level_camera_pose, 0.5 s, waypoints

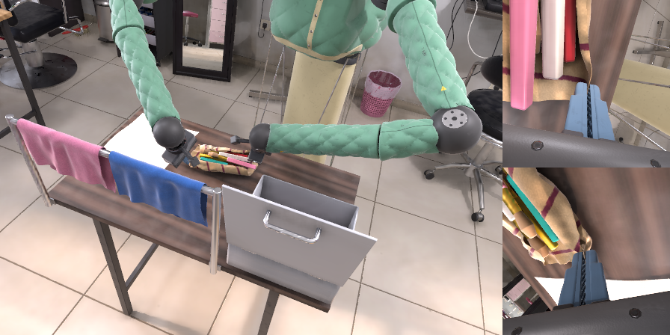R -133 839 890, 16 89 43, -50 45 -74, 2. L 105 858 975, 1 80 59, 29 -57 77, 2. Camera 1653, 7 69 72, 100 -10 0
R467710473516589543450545426002 L526715494501580559529443577002

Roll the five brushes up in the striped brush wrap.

R467710472516589544450545426004 L526714493501581559529443577004
